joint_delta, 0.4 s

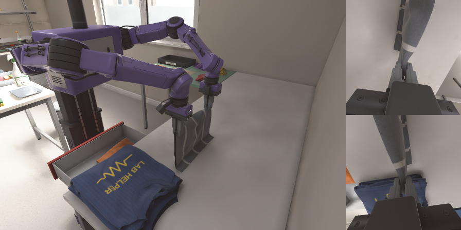R joints 103 14 62 75 -47 -83 -5, 562 -52 974, 0 0 -100, 99 -12 0, 12. L joints 107 30 52 76 -44 -80 -39, 595 212 973, 0 0 -100, -99 12 0, 11. Torso joints 825. Base. Camera 843 -617 1416, -41 76 -50, 88 48 0

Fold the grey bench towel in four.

R496488505461514484481495 L487484519457510477491495
